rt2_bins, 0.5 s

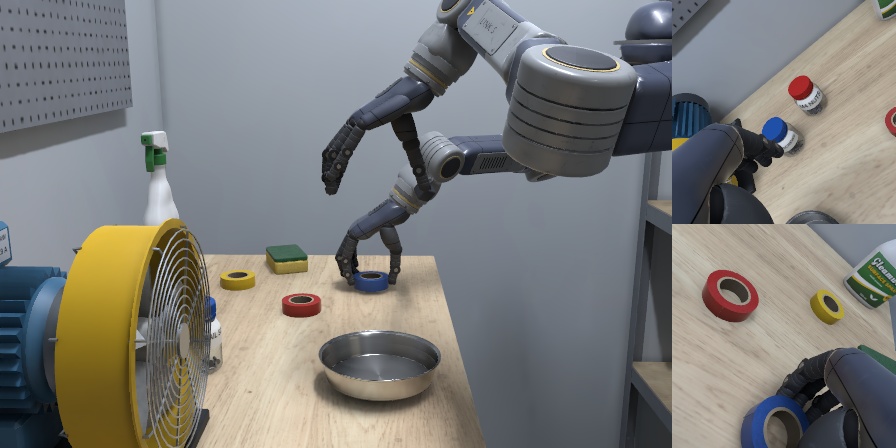R 525 -236 24, 0 -1 -100, 100 0 0, 54, tips 15 12 124, 21 81 125, 4 81 126, -13 74 121, -28 76 109. L 512 38 238, 0 0 -100, -100 0 0, 96, tips 15 12 123, 21 -106 124, 4 -106 125, -13 -107 122, -28 -104 102. Camera 511 935 396, 6 -97 -23, -100 -6 -1

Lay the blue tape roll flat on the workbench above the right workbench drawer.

0 149 150 127 128 128 128 151 128 128 128 128 128 128 128 128 128 128 128 128 128 128 128 128 128 128 128 128 128 0 128 128 128 128 128 128 128 128 128 128 128 128 128 128 128
